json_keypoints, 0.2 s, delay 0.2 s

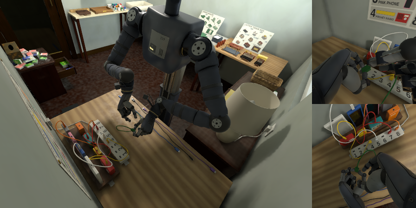R 395 121 227, -6 80 -60, 56 -47 -68, 15, tips 15 26 124, 15 68 126, 6 44 74, -10 40 66, -21 39 59. L 415 157 154, 56 -42 -72, -69 -71 -12, 5, tips 18 -32 106, 18 -60 108, 6 -45 63, -10 -42 56, -22 -42 51. Base. Camera 708 497 856, -56 -42 -72, -69 71 12
{"right": {"points": [403.0, 25.5, 298.6, 385.5, 129.4, 238.5, 405.1, 113.2, 214.8], "thumb": [15.2, 26.1, 124.2], "index": [15.3, 68.1, 125.5], "middle": [6.4, 43.5, 74.3], "ring": [-10.0, 40.4, 66.0], "little": [-21.1, 39.4, 59.4]}, "left": {"points": [348.8, 207.2, 240.9, 406.9, 148.4, 153.0, 424.1, 166.3, 156.0], "thumb": [17.9, -32.4, 106.3], "index": [18.4, -60.2, 107.9], "middle": [6.3, -44.6, 62.7], "ring": [-10.4, -42.1, 56.0], "little": [-21.9, -41.6, 51.3]}, "base": [0.0, 0.0, 0.000]}

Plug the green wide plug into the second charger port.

{"right": {"points": [401.3, 27.7, 295.5, 384.3, 131.4, 235.1, 403.8, 115.4, 211.9], "thumb": [15.1, 26.0, 124.2], "index": [14.6, 67.3, 125.5], "middle": [6.4, 43.7, 74.4], "ring": [-10.0, 40.4, 66.1], "little": [-20.8, 39.5, 59.5]}, "left": {"points": [348.6, 207.5, 240.6, 408.2, 150.4, 153.0, 422.0, 164.6, 155.4], "thumb": [17.9, -37.6, 103.7], "index": [19.4, -54.0, 105.0], "middle": [6.3, -44.6, 62.6], "ring": [-10.6, -42.4, 55.6], "little": [-21.2, -40.7, 52.1]}}
